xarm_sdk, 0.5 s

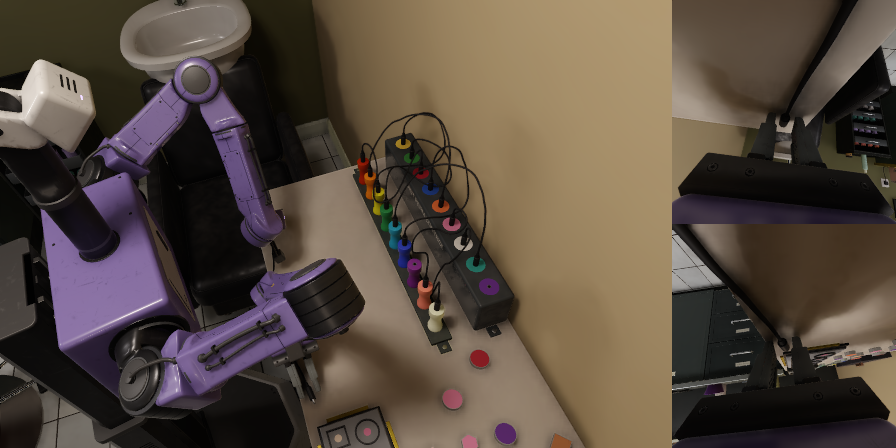R 272 -239 18, -7 -70 -71, 100 -10 0, 24. L 368 228 19, 19 68 -71, -96 26 0, 24. Base. Camera 240 -655 1006, 22 60 -77, 89 -45 -10
right.set_servo_cartesian([272.2, -239.3, 18.4, 179.8, 45.0, 84.3])
right.set_gripper_position(218)
left.set_servo_cartesian([367.6, 228.2, 18.5, -180.0, 45.1, -105.3])
left.set_gripper_position(219)
base.move(0.0, 0.0, 0.0)

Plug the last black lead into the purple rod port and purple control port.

right.set_servo_cartesian([272.2, -239.2, 18.3, 179.8, 45.0, 84.4])
right.set_gripper_position(1)
left.set_servo_cartesian([367.5, 228.1, 18.6, -179.9, 45.1, -105.3])
left.set_gripper_position(2)
